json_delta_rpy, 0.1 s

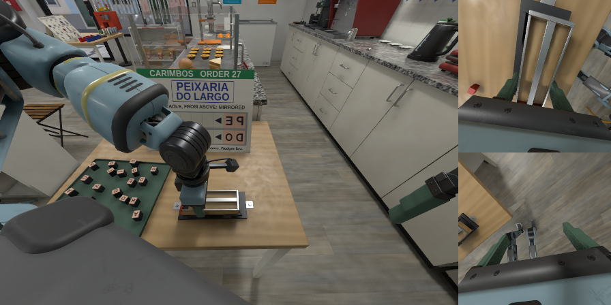R 400 -219 214, 0 0 -100, 0 -100 0, 110. L 365 184 44, 1 0 -100, -91 -41 -1, 59. Base. Camera 211 33 440, 64 29 -71, 41 -91 0

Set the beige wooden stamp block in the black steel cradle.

{"left": {"position": {"x": 1.8, "y": 0.9, "z": 0.4}, "rotation": {"roll": 0.3, "pitch": -0.4, "yaw": 0.0}, "grip": 0.44}}
